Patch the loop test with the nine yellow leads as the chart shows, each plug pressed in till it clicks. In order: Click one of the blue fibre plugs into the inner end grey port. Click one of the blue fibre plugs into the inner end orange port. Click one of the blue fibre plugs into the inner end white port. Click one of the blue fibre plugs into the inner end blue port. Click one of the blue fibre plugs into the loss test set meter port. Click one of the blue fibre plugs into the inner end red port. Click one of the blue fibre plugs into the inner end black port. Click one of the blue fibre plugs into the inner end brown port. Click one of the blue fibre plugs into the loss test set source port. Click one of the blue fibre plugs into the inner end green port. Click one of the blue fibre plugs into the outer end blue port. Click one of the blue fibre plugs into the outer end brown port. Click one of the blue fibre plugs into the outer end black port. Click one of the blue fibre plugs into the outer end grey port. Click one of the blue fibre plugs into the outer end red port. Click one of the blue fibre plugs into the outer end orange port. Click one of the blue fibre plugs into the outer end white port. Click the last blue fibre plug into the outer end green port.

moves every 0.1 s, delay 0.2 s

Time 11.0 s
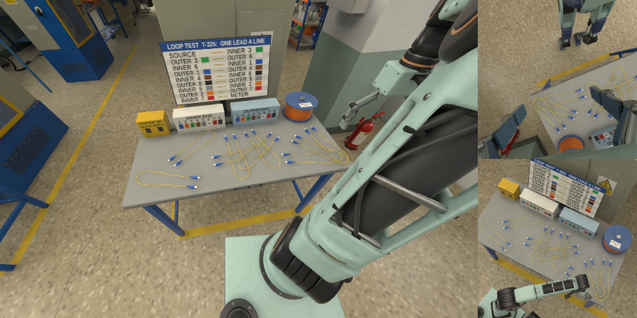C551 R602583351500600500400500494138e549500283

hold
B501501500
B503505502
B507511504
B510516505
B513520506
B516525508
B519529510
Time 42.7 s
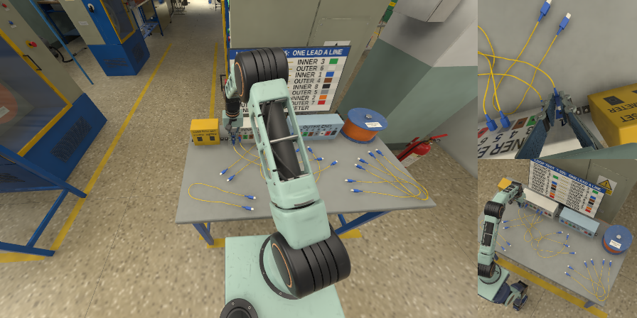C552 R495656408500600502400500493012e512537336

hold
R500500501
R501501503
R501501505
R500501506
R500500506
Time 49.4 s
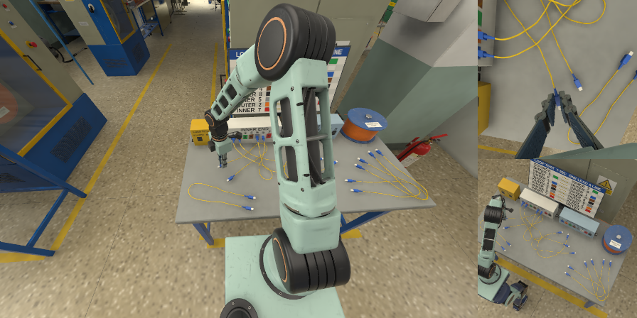C551 R482654370500600500545500410012e521521325

R486497525500549500500
R486499524501549500500
R486500524501550500500
R486500525501550501500
R485500527501550501500
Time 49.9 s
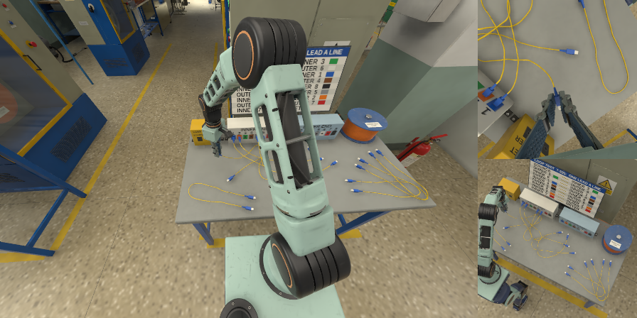C552 R474650384499600500446500416012e509525326

R484501529501550500500
R484503531501546500500
R486511528501530500500
R492517523501511500500
R496515518501503501500
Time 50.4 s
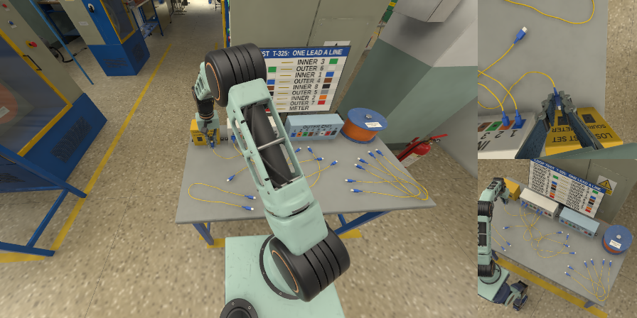C551 R467650398500600502401500484012e498535329

R498509513
R500504507
hold
hold
hold
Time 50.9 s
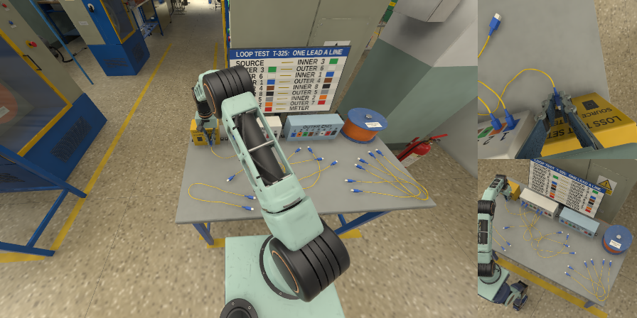C551 R464656407500600502400500494012e496545335

hold
R500500501
R501500503
R501501505
R501501506
R500500505
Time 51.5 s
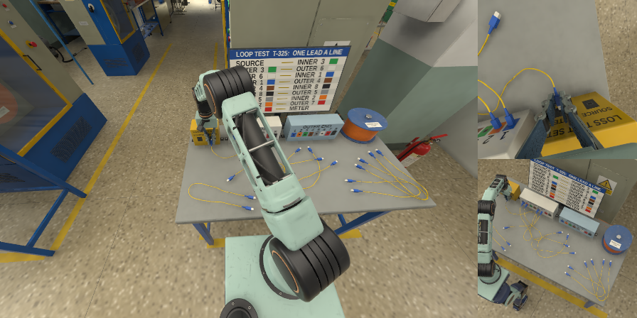C551 R464656407500600503400500494012e496545335

R500500506
R499500508
R499500510
R499500512
R499500514
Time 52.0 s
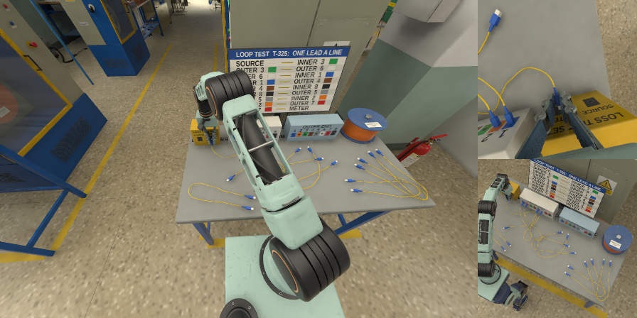C551 R464656409500600501400500494012e496548337

R499500516
R499500518
R500502502500500500500
hold
hold
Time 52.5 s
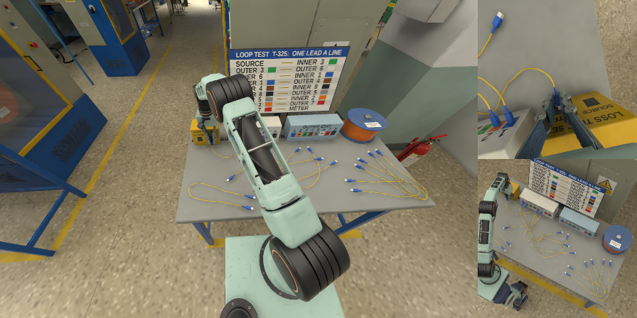C551 R464656410501600498400500494012e496550339

hold
hold
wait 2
R500500502
R500500500
R500499498
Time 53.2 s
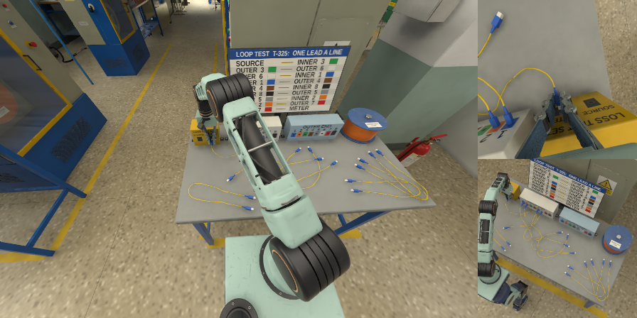C551 R464657409500600498400500494012e496550338

R500499497503500500500
R500498498504500500500
R500498499503500500500
hold
hold
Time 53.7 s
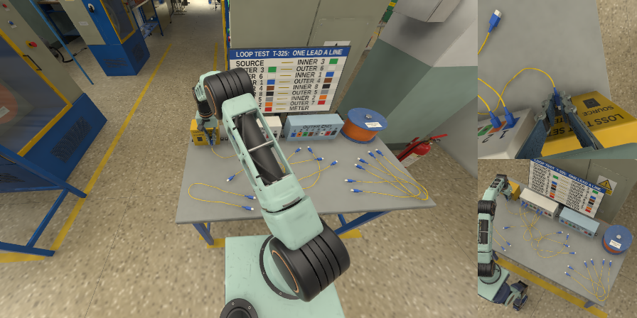C551 R464656408500600503400500494012e496546336

hold
hold
R500500502500499501500
R499500503
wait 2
R500500501
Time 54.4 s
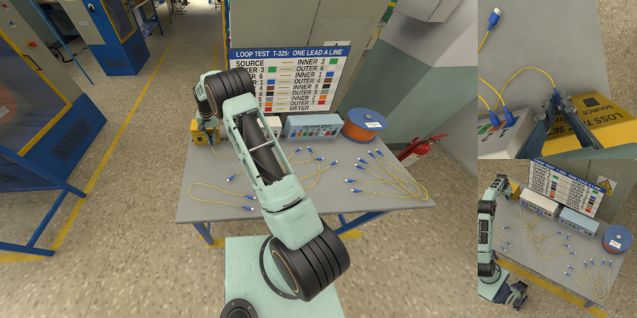C551 R464656408500600503400500493012e496546336

R500500502
R500500503
hold
R500500503
hold
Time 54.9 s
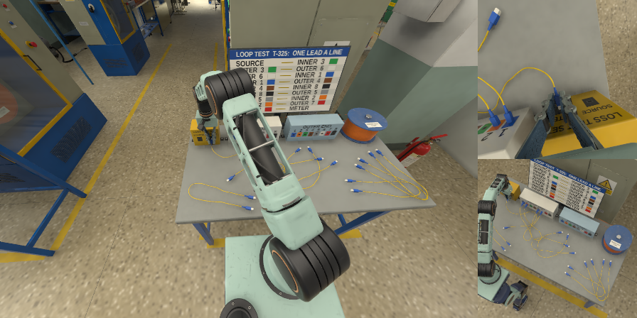C551 R464656409500600502400500493012e496546336

R499501503
hold
R500501503
R500501504
hold
R500500504
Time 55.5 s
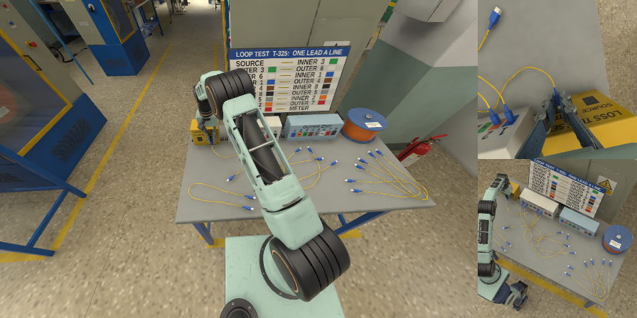C551 R464656409500600502400500493012e496547336

R500500504
R500500505
R500500507
R500500507
R500500508
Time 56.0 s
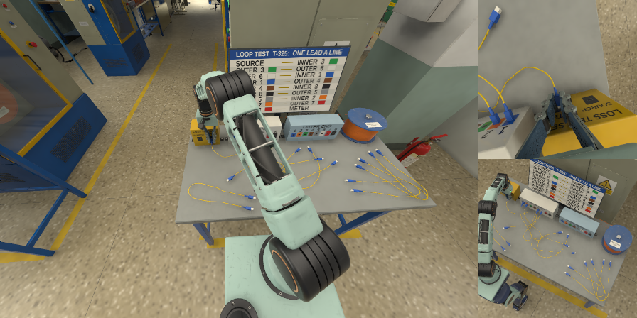C551 R464656410500600502400500493012e496547337

R500500509501500501500
R500500510
R500500511
R500500509501500500500
R500500509
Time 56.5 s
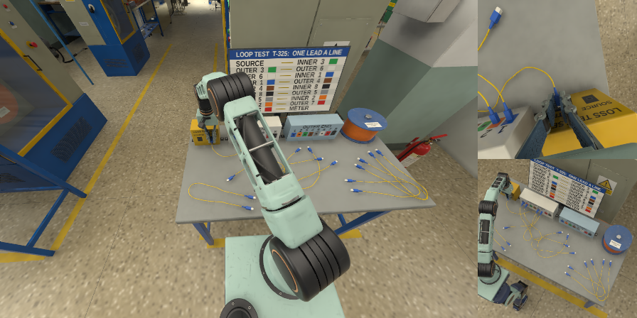C551 R464656411499600501400499493012e497549338

R500500510501500500500
R500500510501500500500
R501499511501500501500
R501499511501500501500
R500500512
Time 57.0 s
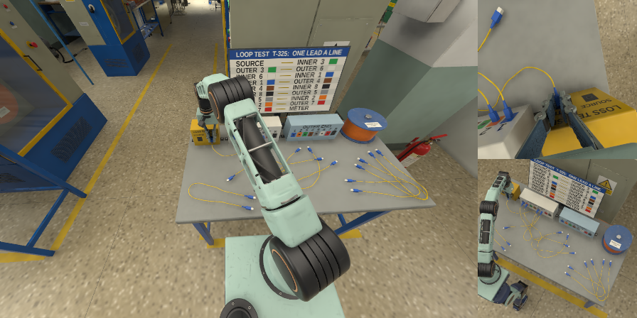C551 R464655412500600498400500493012e497552340

R500500512502500500500
R500501501500500500500
hold
hold
hold
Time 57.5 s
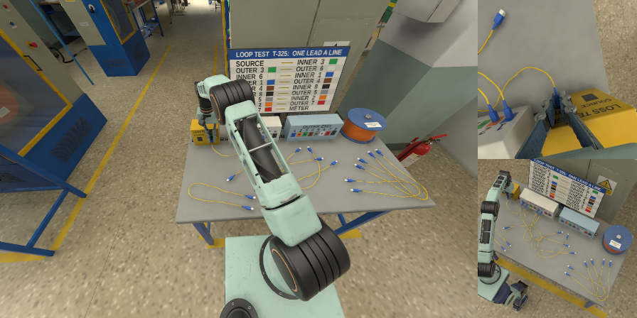C551 R464655412499600496400499493012e497553340

hold
hold
R500501501
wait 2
R500501501500500500510
R500501501500500500509
hold
R500501499
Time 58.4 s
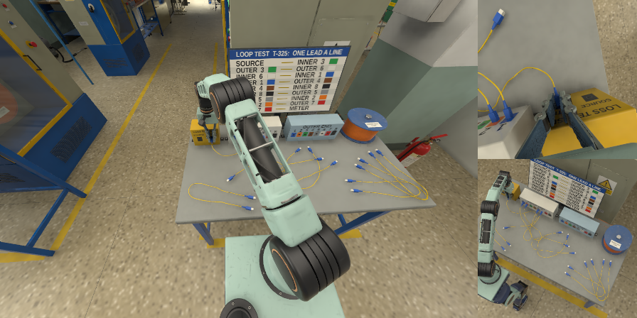C551 R464655412499600496400499493016e497553340

hold
hold
hold
R503490490500497500506
R508481480500492500500
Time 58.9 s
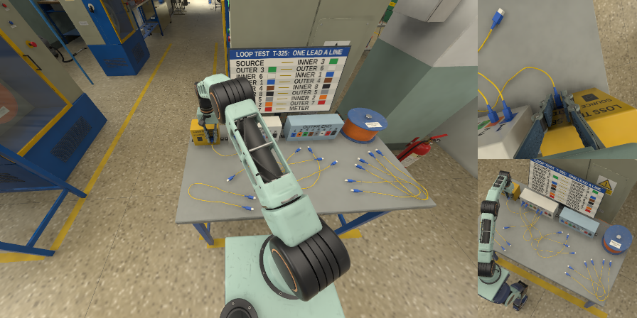C551 R464656411499600496400499493021e497553340

R514483469501477500500
R518493464500463500500
R519498464500456499500
R519499466501454500500
R518500466500453500500
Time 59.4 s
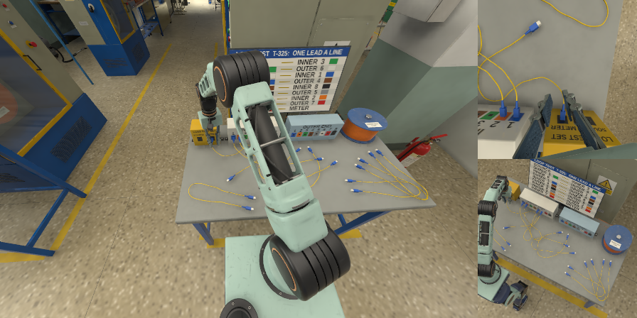C551 R471650398500600497411499454027e502537333

R517500469500455500500
R516500469500454500500
R517499469500454500500
R518499467500454500500
R518500467499454500500
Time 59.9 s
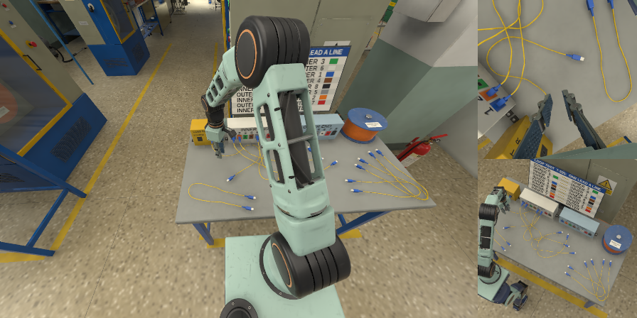C551 R480650380501600500478500402027e514523325

R517500467499457500500
R516500468499461500500
R514500473499469500500
R511500480499478501500
R506500489499489500500
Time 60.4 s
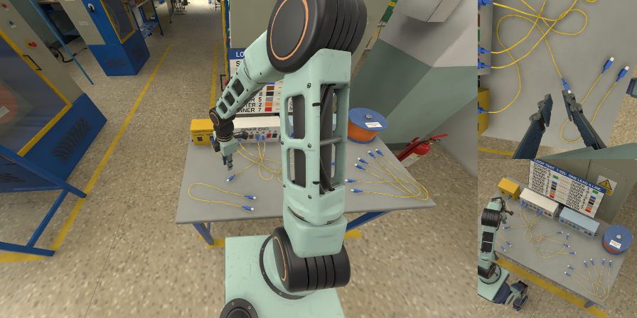C551 R490650362501600500555500416027e525515318

R502500497500497500500
hold
hold
hold
R501516500500499500500
R502532500500498500500
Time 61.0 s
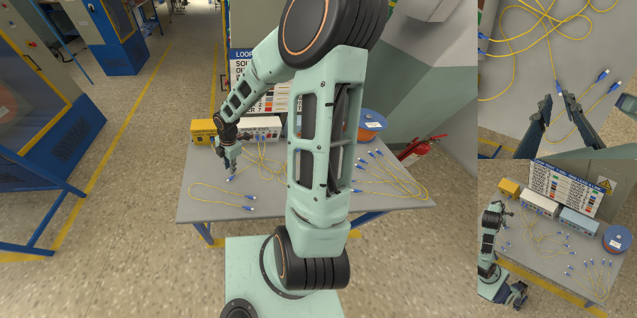C551 R492650358500600500567500425027e529513316

R503537500
R502533500500499500500
R501524499
R500516499500500500473
R500507500
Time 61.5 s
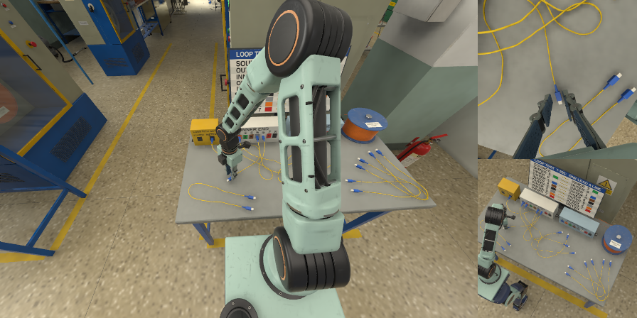C551 R493664358500600500568500427027e525520325

hold
hold
hold
hold
R500500500
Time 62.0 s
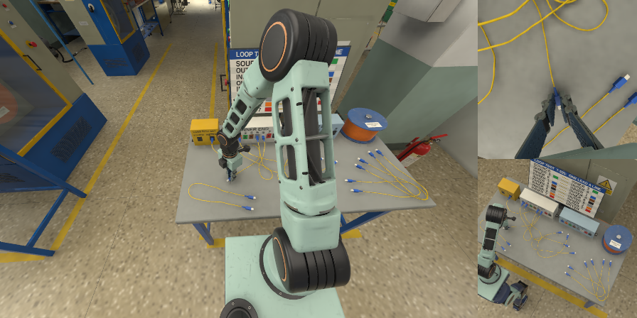C551 R493668358500600499568500427012e524523327

hold
hold
R501484501500501500500
R503468503500505500500
R513459512500521500500
R525460523499537500500
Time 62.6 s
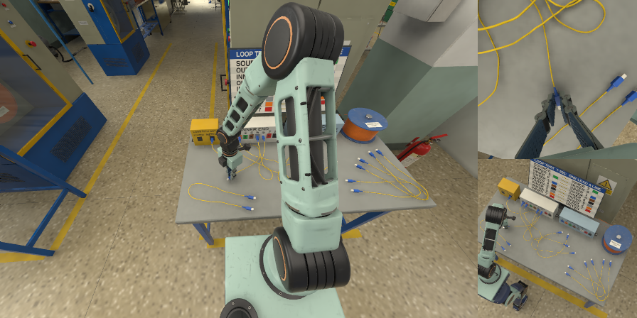C552 R493663358500600500567500426012e525521325

R535474532499547501500
R540491537499550501500
R542499539499552500500
R540501537500551500500
R540500537501552500500
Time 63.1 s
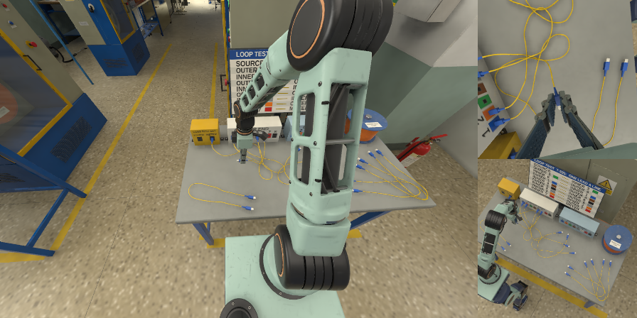C551 R509650373499600499498499400012e532515319

R540500536501551500500
R540500537501550499500
R543500539501551499500
R543501539501547500500
R539503537501540500500
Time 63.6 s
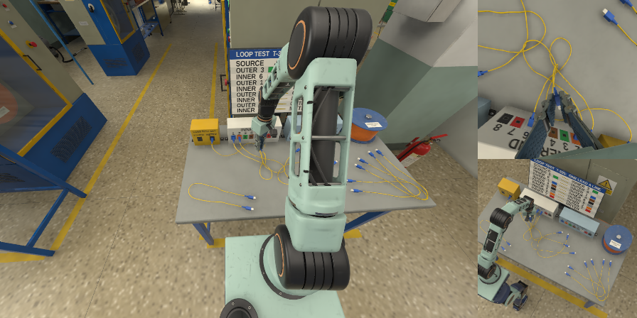C551 R531650394499600501416500446012e534521326

R530510532501526500500
R517517525501510499500
R507516518501502499500
R501509512
R499504506
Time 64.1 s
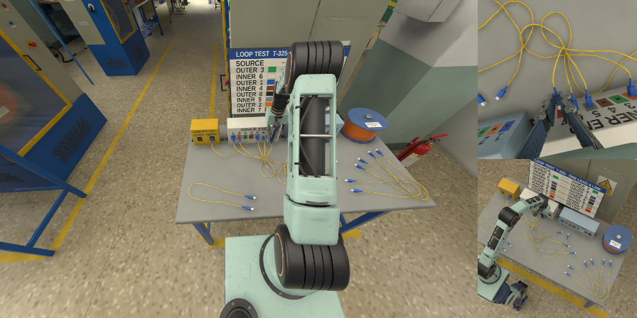C552 R546655410500600501400500493012e537534337

R499501502
hold
hold
hold
R499500500
R497499501
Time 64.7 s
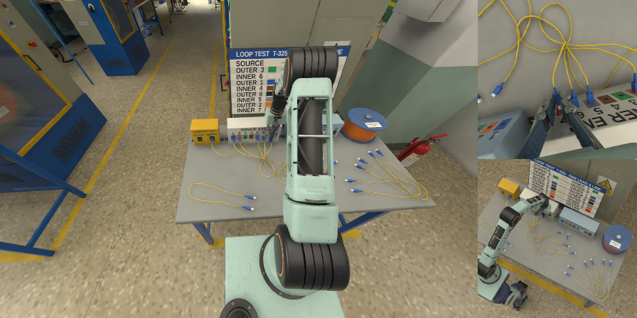C551 R546656413500600502400500493012e537537340

R497499503
R498500504
R499500505
R499501507
R499501508
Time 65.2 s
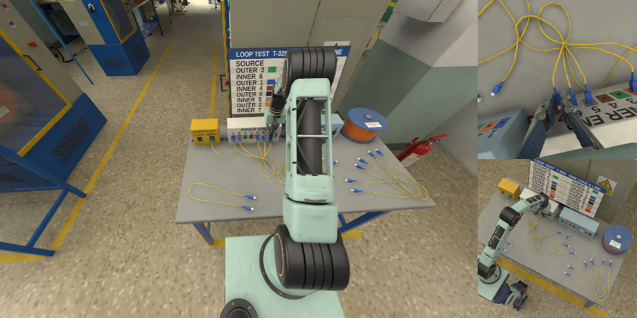C551 R545656414500600502400500493012e536537340

R499501509
R498501510
R498501512
hold
R499501505
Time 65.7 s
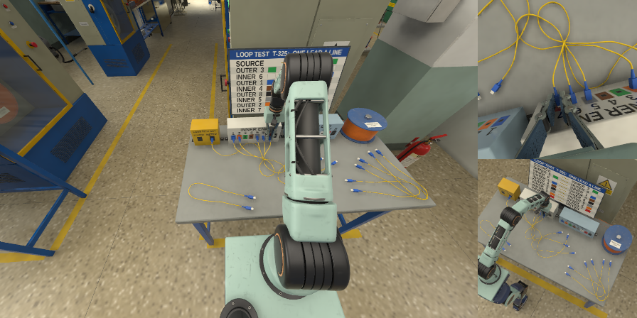C551 R545656416500600501400500493012e536540342

R499501503
R499501501
R499501500
hold
hold
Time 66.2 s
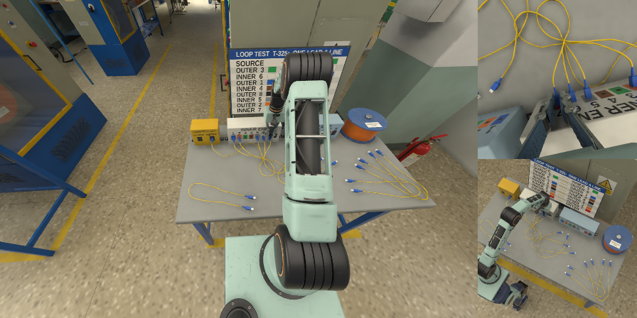C551 R545656416500600502400500493012e536539341

R499501500500500500510
R499501500500500500509
hold
hold
hold
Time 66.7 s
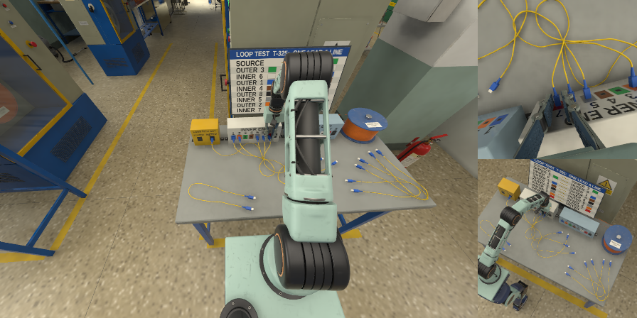C551 R545656416500600502400500493021e536539341

hold
R508488493500502500506
R518478486500505500500
R536482481500516500500
R552494479499528500500
R560500479499537501500
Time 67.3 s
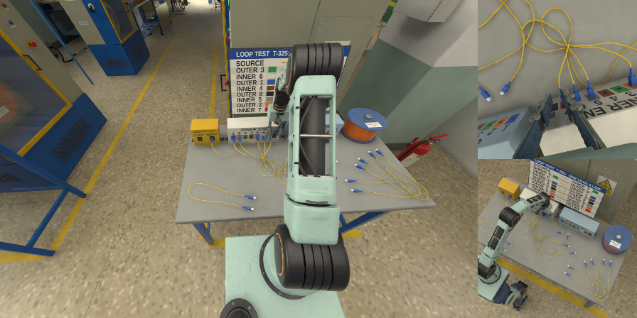C551 R550650412500600503400501499027e538535338

R559500479499540501500
R560499479499542500500
R560500479499542500500
R559501479499541500500
R556501480499539500500
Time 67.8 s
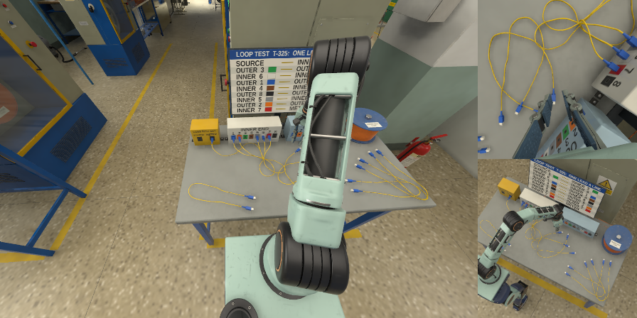C551 R583649401501600501425500566027e547532335

R552500482500534500500
R543500485500525500500e515508501
R533500488500518500500e511508502
R524500492500512500500
R513500495500506500500
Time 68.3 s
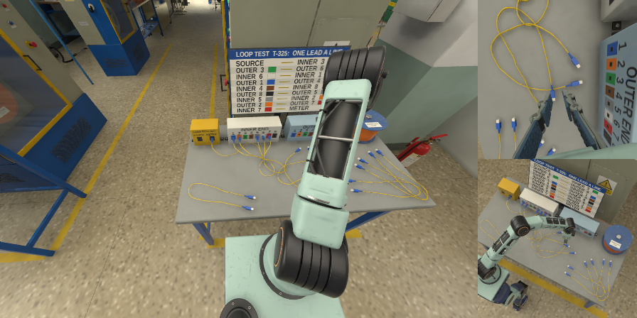C551 R610650391500600500477500597027e557536335

R504500498500502499500
hold
hold
hold
R496515498500500500491
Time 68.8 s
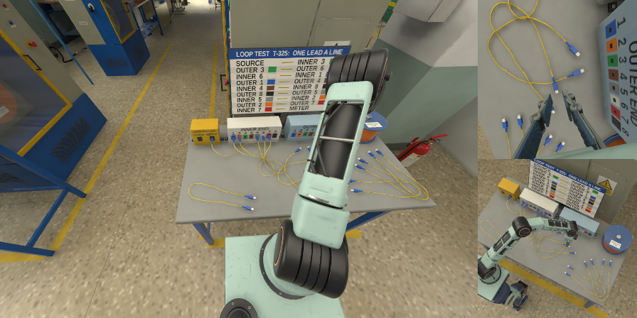C551 R615649389500600500486500599027e560537336

R492530495500501500500
R492537496
R495533498
R498525499
R500516499
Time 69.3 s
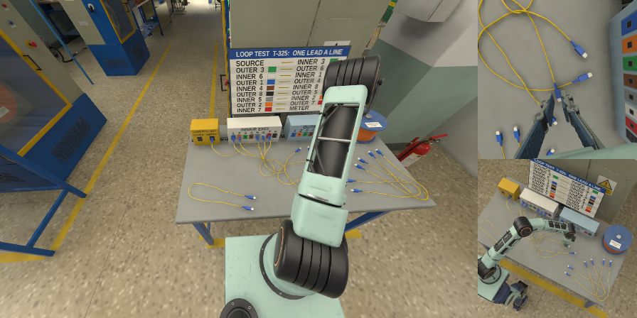C551 R612662388500600500486500599018e560541338

R500508500
hold
R500501500
hold
R500501500500500500491
R500501500500500500491
R500501500500500500491
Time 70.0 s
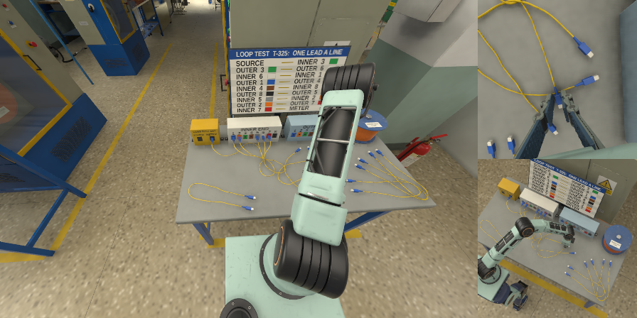C551 R612667388500600500486500599018e561545340

R500501500500500500493
R500501500500500500494
R500501500500500500494
hold
hold
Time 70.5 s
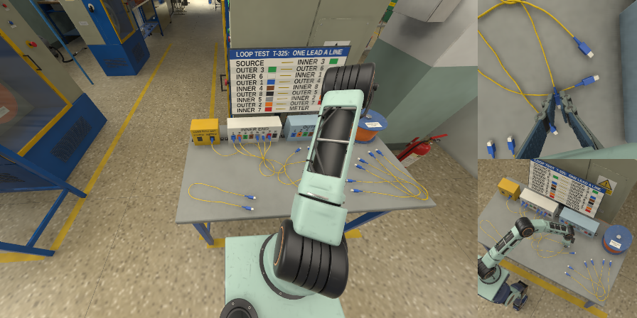C551 R612667388500600500486500599012e561545340

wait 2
R500486500
R497471501500498500500
R486459505500485500500
R472459510500471500500
R458473515499462499500
R447488519499457499500
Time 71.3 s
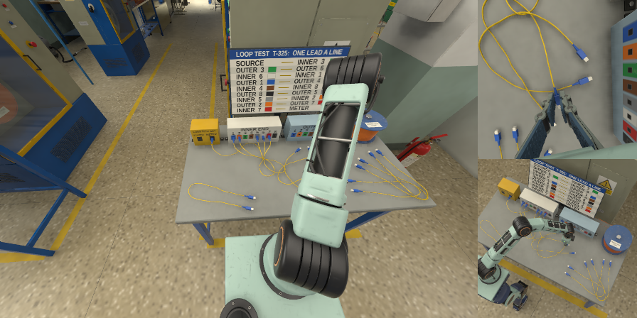C551 R609657388500600501477499597012e558538336

R442498521500455500500
R443500520500454501500
R443499520501454501500
R443500520501457500500
R446501519501463500500
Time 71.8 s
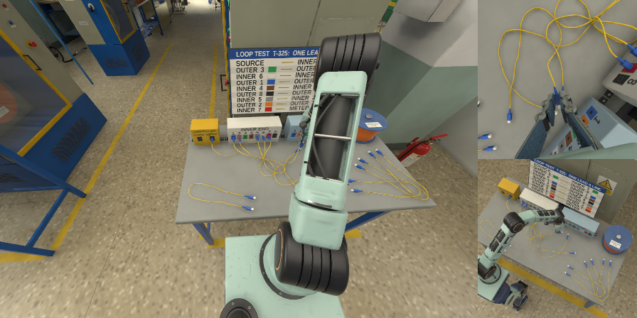C551 R582650398501600501414500551012e548530333

R454502517501472500500
R467509516500483501500
R482516515500495501500
R491514514
R497507511
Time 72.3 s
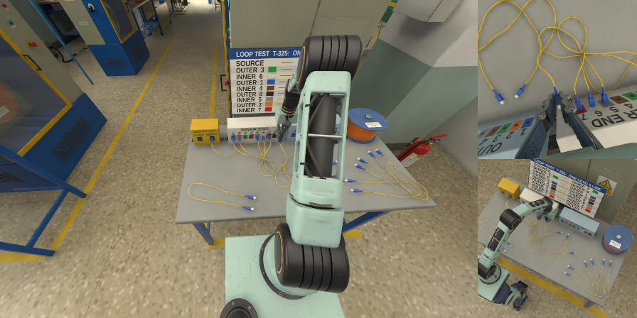C551 R556651408500600502400500493012e542532336

R500502506
hold
hold
R500500500
hold
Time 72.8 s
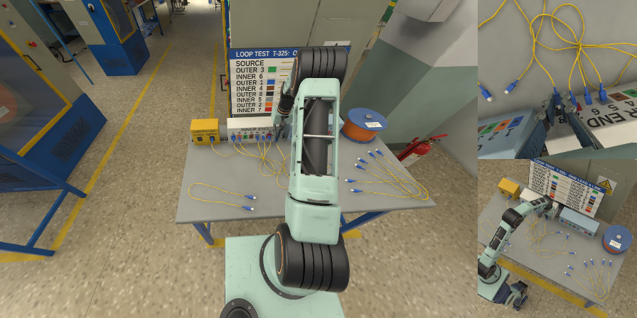C551 R554655412499600502400500493012e541537339

hold
R500500501
R500500503
R500500505500500499500
R500500506
R499500505
R499500506
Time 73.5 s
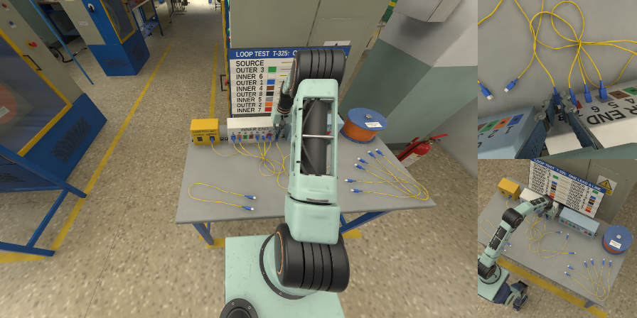C551 R554655414500600502400500493012e541538340

R499501507
R499501509
R499501509
R499501511
hold
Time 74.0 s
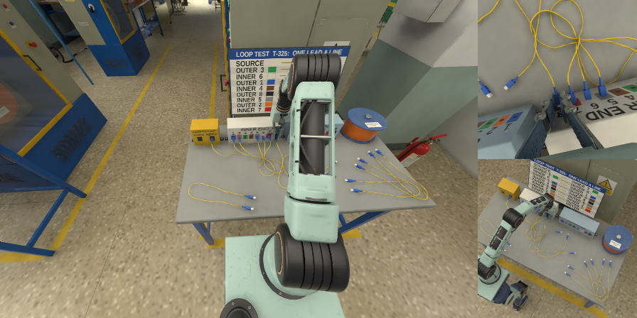C551 R554655416500600501400500493012e540540342

R499501507
R500501502
R500501500
R500501499
hold
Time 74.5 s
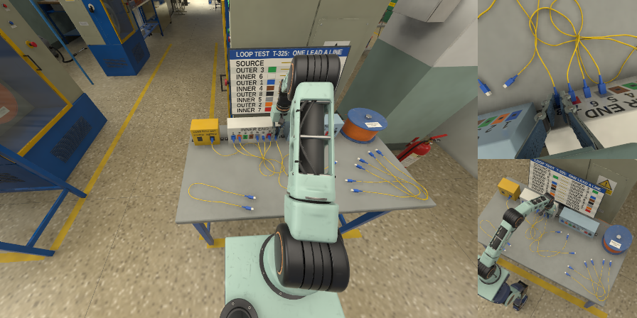C551 R554655417500600502400500493012e540541342

hold
hold
hold
R500501498
hold
hold
R500500500500500500500
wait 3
R500500500500500500510
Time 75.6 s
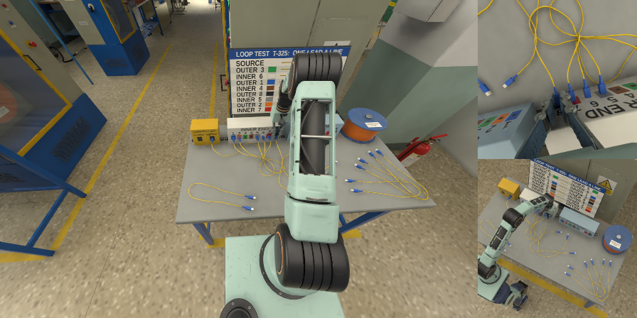C551 R554655417500600503400501493012e541539341

R500500500500500500509
hold
hold
hold
hold
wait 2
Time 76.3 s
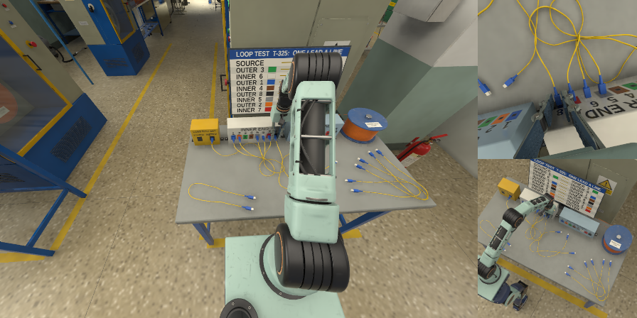C551 R554655417500600503400501493021e541540341

R500499500499500500500
R500499501
hold
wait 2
R508490491500501500506
R518482482500504500500
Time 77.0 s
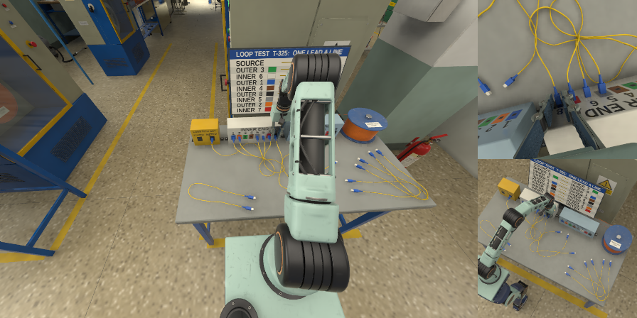C551 R554655417500600502400500493021e540540342

R535485478500510500500
R549495478499517500500
R557500477499522501500
R557500476499524501500
R557500476499525500500
